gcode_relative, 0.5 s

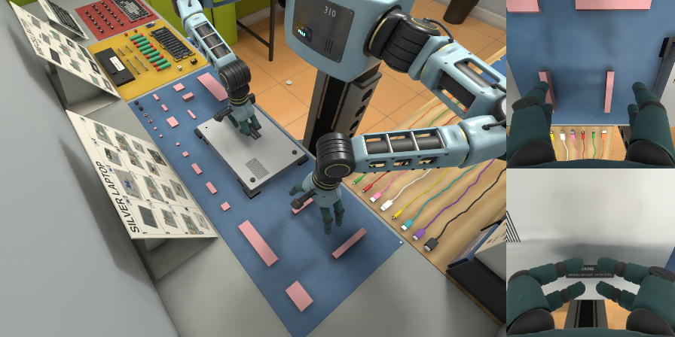R 359 -39 59, -7 1 -100, -3 -100 -1, 14, tips 19 -15 109, 19 15 109, -19 15 109, -19 -15 109. L 405 324 111, 1 0 -100, -4 -100 0, 112, tips 19 66 131, 19 -66 131, -19 -66 131, -19 66 131. Base. Camera 703 467 750, -33 -44 -84, -78 62 -2

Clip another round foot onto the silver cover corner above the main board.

T1 G91 G1 X66.8 Y-121.7 Z0.3 A0.0 B0.0 C0.0 S14.7
T2 G91 G1 X0.1 Y-0.3 Z0.1
